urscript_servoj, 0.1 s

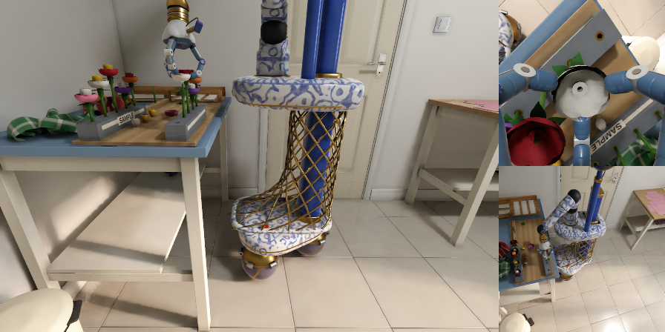R joints -81 32 -47 112 53 47 -17, 363 358 975, -1 28 -96, 94 32 8, 47, tips 0 -33 135, 28 15 133, -25 15 132. Torso joints 572. Base. Camera 167 1120 1015, -1 -92 -39, -100 1 1
servoj([-1.4126, 0.5621, -0.8263, 1.9591, 0.9231, 0.8232, -0.3016])
rq_move(171)
set_thumb([0.000, -0.033, 0.135])
set_index([0.028, 0.015, 0.133])
set_middle([-0.025, 0.015, 0.132])
set_torso([0.572])
set_base([0.000, 0.000, 0.0000])

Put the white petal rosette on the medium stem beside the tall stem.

servoj([-1.3959, 0.5792, -0.8038, 1.9653, 0.9467, 0.8045, -0.3234])
rq_move(197)
set_thumb([0.000, -0.031, 0.135])
set_index([0.021, 0.013, 0.130])
set_middle([-0.020, 0.012, 0.131])
